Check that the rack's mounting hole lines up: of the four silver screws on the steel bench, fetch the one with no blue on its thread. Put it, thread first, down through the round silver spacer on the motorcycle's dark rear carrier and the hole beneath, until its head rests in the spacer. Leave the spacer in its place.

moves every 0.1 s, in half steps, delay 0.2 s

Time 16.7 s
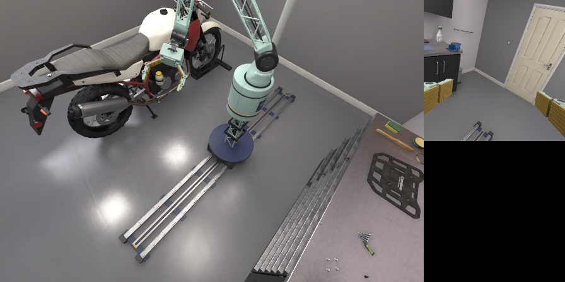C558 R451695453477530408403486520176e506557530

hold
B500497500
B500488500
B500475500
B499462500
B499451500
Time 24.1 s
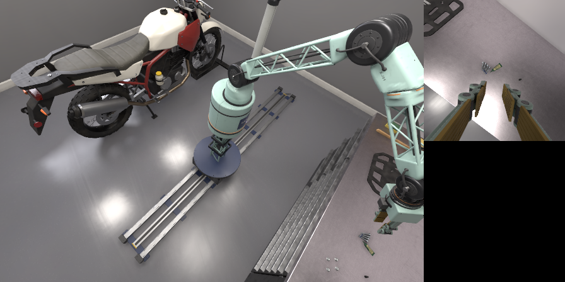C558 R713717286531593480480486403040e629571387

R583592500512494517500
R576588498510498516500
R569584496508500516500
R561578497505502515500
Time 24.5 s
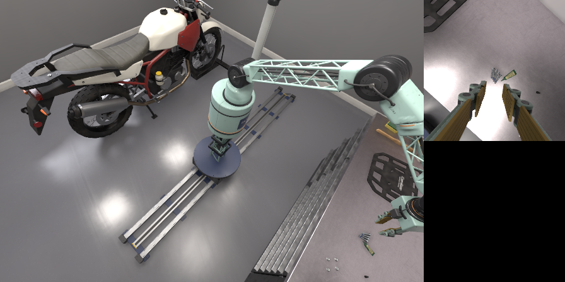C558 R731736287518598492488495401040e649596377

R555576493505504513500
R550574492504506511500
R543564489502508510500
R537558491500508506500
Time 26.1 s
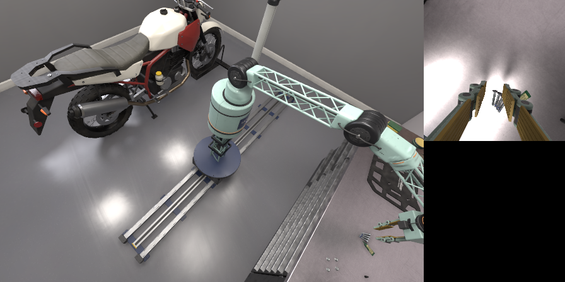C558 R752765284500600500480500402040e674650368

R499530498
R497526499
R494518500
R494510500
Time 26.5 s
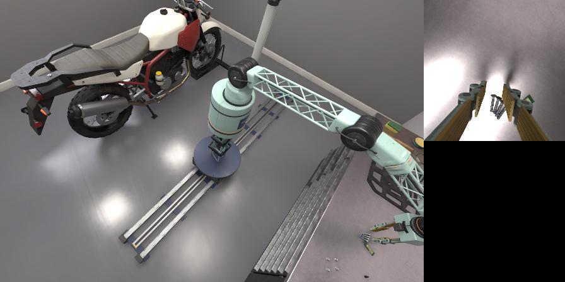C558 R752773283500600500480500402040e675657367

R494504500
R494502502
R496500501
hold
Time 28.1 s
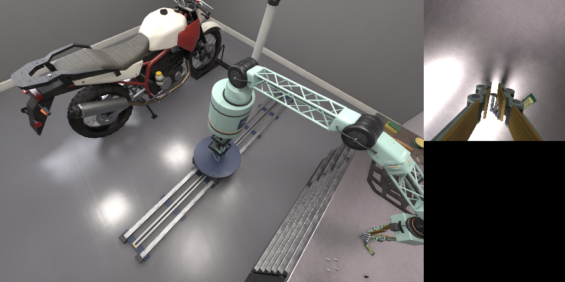C558 R751775283500600500480500402015e674655366

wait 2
R500486500
R497470499
R486448497496500499500
R469440492493500498500
R449436489489502498500
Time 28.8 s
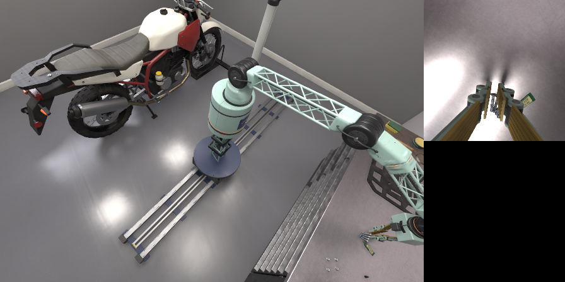C558 R751773283500600500480500402014e674653367

R435442485487502494500
R426446484485502495500
R415444484485504493500
R407444485484504491500
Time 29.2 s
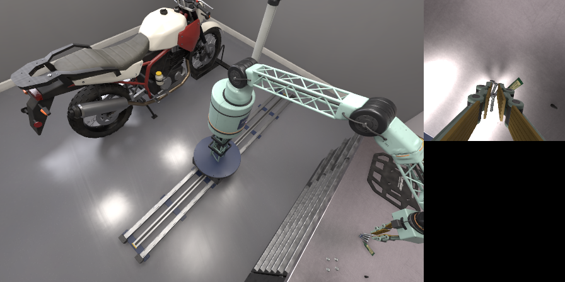C558 R743762281502600493479494402014e667629369

R396444484483506489500
R386442486483508489500
R379448489483508489500
R376450492483510489500
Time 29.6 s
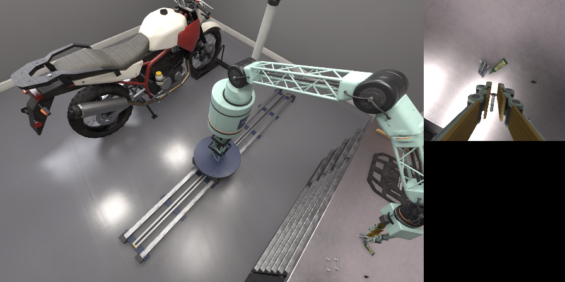C558 R722749278511597479475482405014e652603374

R375454494486512490500
R377458496488512491500
R375460496488512491500
R374462499488514491500
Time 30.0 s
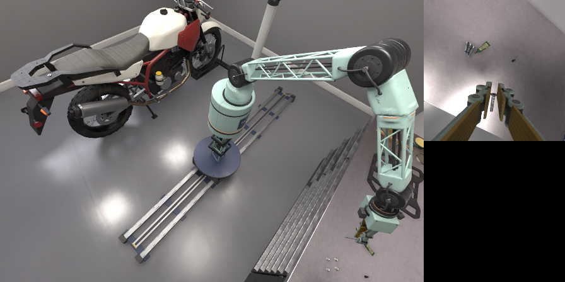C558 R697738276519592465466472410014e633581379

R371464502488516491500
R372468506491516493500
R370472506491516493500
R370472505494516494500
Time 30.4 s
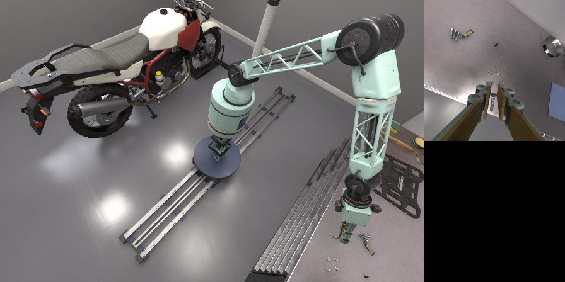C558 R670730276523586454456467417014e617568384

R365474502494518494500
R364476507492520496500
R363478509492520496500
R362478512492522496500
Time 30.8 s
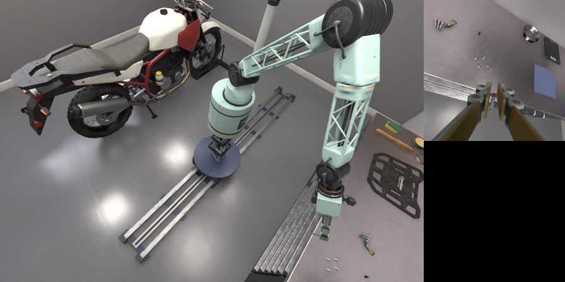C558 R644725278523581445444465425014e602560388

R363482516495522498500
R366484517493522498500
R366488519494524500500
R367490520496524499500
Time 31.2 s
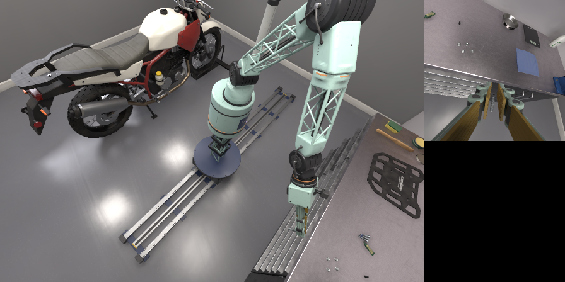C558 R616720281518576438433464435014e587554392

R368490522496524499500
R367492525498526501500
R367494527498526501500
R370494528498526501500
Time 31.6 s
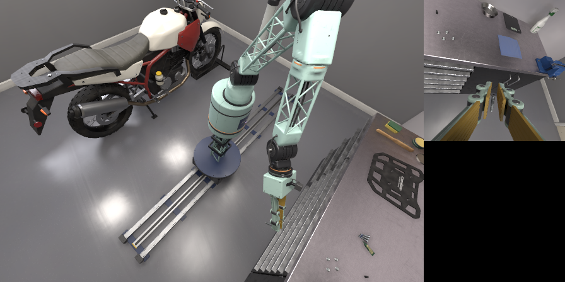C558 R589717286511573433423463448014e575550395

R369496532496528501500
R370498534498528501500
R374500535499528503500
R377500536501526502500
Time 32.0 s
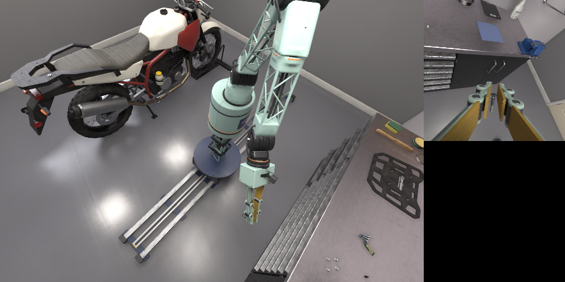C558 R562716293501571430415464462014e563547399

R391500533499524503500
R401500532499524503500
R417502528501520502500
R431502521501518502500
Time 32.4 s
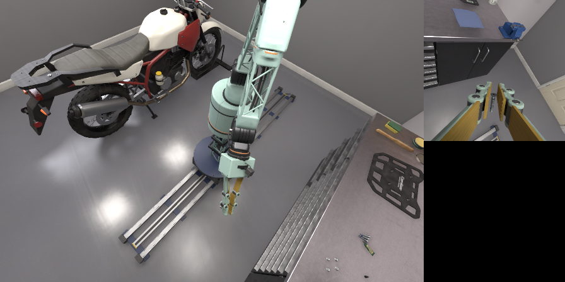C558 R537716300490571430409465477014e552546402

R455502512
hold
hold
R502500499501502502500
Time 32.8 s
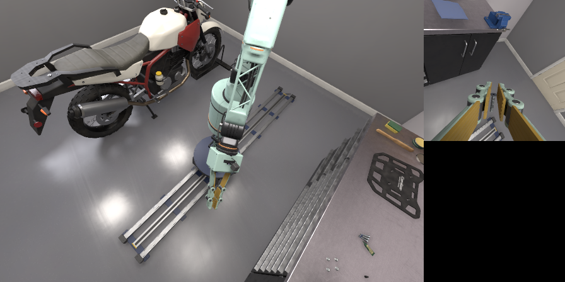C558 R524716305483570431407465487014e547546404

R500500500
hold
R497502499
R474502510500506500500
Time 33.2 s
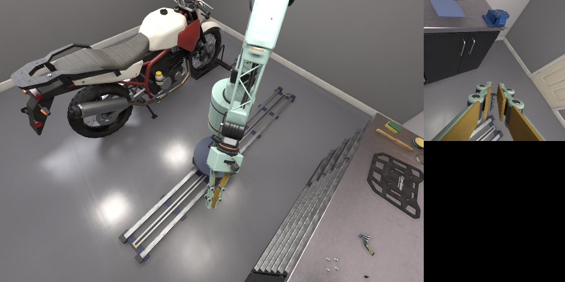C558 R523716305481570431408464488014e548546404

R441500524500512500500
R408500540499520498500
R388504549499524498500
R377506555500528500500
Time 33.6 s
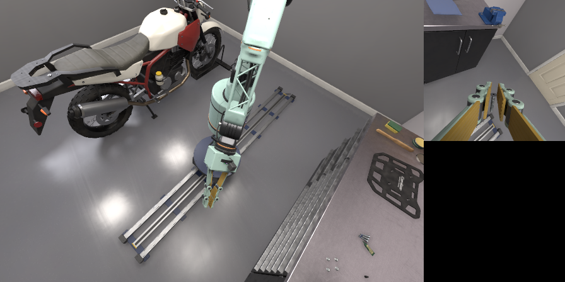C558 R517716307479570432407464492014e545546404

R374506556501530502500
R375504560501532502500
R376504562501532502500
R376506564499532503500
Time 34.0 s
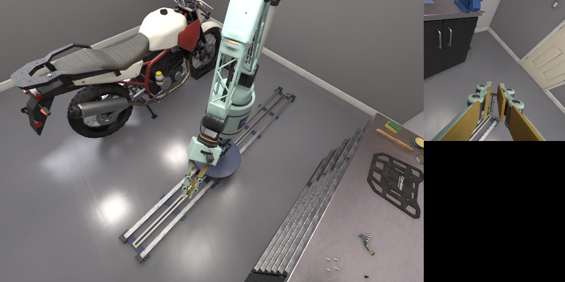C558 R493717318470570436406467508014e534546408

R377506566499532503500
R378506568499534503500
R380506569501534502500
R383506570501532502500
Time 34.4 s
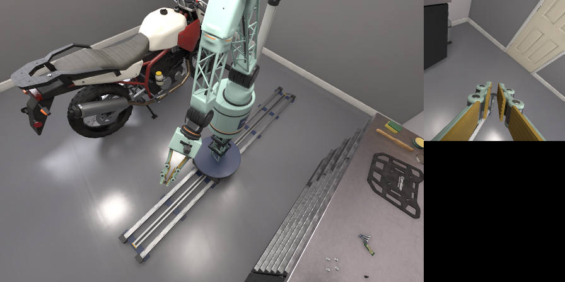C558 R471718330460570441409468524014e522547412

R384506572499532503500
R383506576499532503500
R385506576499532503500
R387506577499532503500
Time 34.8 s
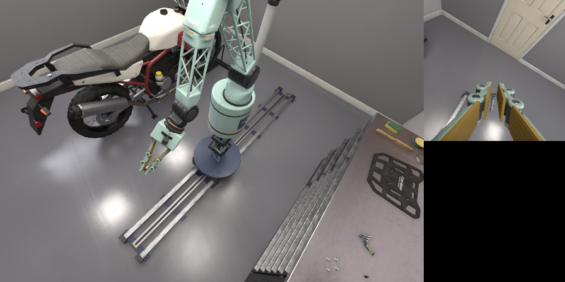C558 R446719344449570450415469543014e511548417

R388504579498532505500
R389506581498530505500
R389506583498530505500
R389504583498530505500
